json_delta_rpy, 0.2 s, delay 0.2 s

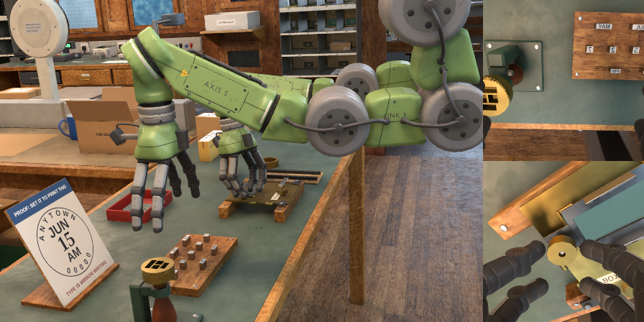R 486 -120 63, -20 11 -97, -50 -87 0, 28, tips 19 -22 147, 18 22 147, -18 22 147, -18 -22 147. L 483 285 185, 0 0 -100, 0 -100 0, 126, tips 18 74 147, 18 -74 147, -18 -74 147, -18 74 147. Base. Camera 55 1064 535, 33 -89 -30, -94 -33 -7

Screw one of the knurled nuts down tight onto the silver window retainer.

{"right": {"position": {"x": -1.1, "y": -0.8, "z": -0.2}, "rotation": {"roll": 0.0, "pitch": 0.0, "yaw": 2.9}}}
